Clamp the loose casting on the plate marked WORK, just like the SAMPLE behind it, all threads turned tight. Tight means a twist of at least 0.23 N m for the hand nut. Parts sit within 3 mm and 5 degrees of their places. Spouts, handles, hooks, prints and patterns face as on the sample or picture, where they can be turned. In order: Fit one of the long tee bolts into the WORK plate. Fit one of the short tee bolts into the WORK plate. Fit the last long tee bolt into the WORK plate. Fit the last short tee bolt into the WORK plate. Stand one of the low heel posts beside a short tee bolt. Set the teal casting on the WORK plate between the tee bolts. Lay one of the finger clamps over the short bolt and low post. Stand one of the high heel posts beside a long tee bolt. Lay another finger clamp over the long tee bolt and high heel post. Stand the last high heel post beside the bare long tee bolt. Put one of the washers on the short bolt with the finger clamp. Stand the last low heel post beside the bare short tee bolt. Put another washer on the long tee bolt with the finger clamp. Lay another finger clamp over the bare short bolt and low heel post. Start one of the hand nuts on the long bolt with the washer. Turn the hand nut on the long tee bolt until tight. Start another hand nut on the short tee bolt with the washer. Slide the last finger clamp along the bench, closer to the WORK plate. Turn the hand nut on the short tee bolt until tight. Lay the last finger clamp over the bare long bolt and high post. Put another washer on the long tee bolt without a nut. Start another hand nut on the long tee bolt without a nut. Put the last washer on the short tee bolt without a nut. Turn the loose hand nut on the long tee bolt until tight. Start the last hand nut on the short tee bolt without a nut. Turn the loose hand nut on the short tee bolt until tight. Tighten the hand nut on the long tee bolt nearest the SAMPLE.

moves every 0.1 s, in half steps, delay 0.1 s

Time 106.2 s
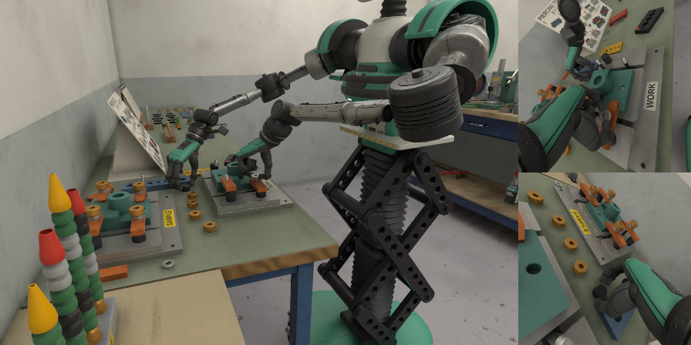C520 R445588484497600497434495425034t515522624i524570625m506572625r490540566l478539560e514522567 L500577462501600500585499448010t518471606i518436608m506455563r490458556l478458551e566514378

R500502500t500502500m500499500l501500499 L500506500t500497499i500505498r500499500
Rt500506499i500496499m500497499r500500498l501501498 L500504500t500499499i500502499
Rt500510498i500494499m500495499r500500497l501500497 Lt500501500i500499500r500501500
Rt500510498m500495499r500500497l501500497 L501500502t500502500i500499500r500501500
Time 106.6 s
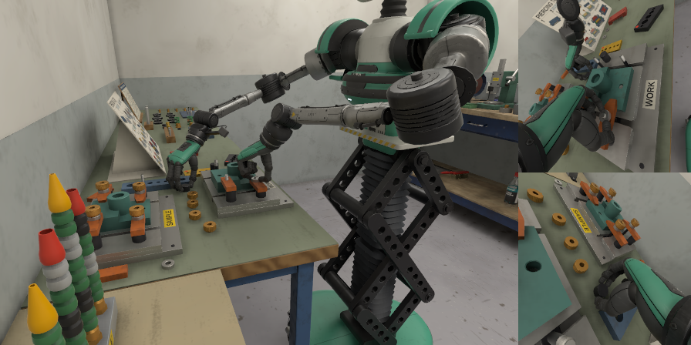C520 R445589484497600497434495425024t515527624i524566625m506567625r490540565l479539558e514522567 L500579462501600500585499448011t518471606i518435608m506455563r490457556l478458551e566515378

Rt501509498i499494499m500496499r500500497 Lt500502500i500498500
Rt501509498i499494499m500496499r500500497l501500497 Lt500503500i500498500
Rt501506499i499495499m500498499r500500497 L500500500t499505500i499494500m500500502r500500501l500501501
Rr500500497l500500498 Lt499504500i499494500m500501506r500502503l500500503
